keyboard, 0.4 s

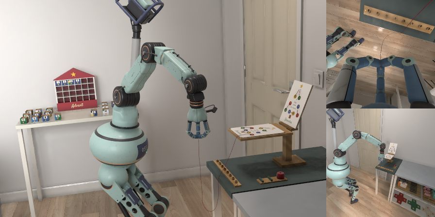R 120 544 1637, 1 99 10, -9 10 -99, 0, tips 0 -6 131, 6 3 132, -6 3 132. Base. Camera 1517, -2 24 97, 100 7 0

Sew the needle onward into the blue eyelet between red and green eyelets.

> d41 r21 s5 k14 e18 j3
